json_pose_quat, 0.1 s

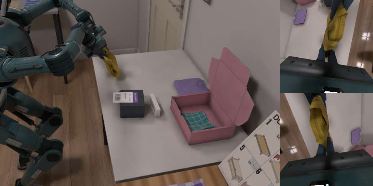R 501 -53 154, 54 15 -83, 84 1 55, 6. L 513 48 143, 48 -49 -73, -84 -1 -54, 10. Base. Camera 381 -1209 830, 20 76 -61, 97 -23 3
{"right": {"position": [0.501, -0.053, 0.154], "rotation": [0.152, 0.658, 0.693, 0.253], "gripper": 0.006}, "left": {"position": [0.513, 0.048, 0.143], "rotation": [0.022, -0.610, 0.703, -0.365], "gripper": 0.010}, "base": [0.000, 0.000, 0.000]}

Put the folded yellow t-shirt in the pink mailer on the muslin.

{"right": {"position": [0.515, -0.056, 0.168], "rotation": [0.146, 0.664, 0.691, 0.247], "gripper": 0.004}, "left": {"position": [0.526, 0.044, 0.155], "rotation": [0.016, -0.613, 0.703, -0.359], "gripper": 0.005}}
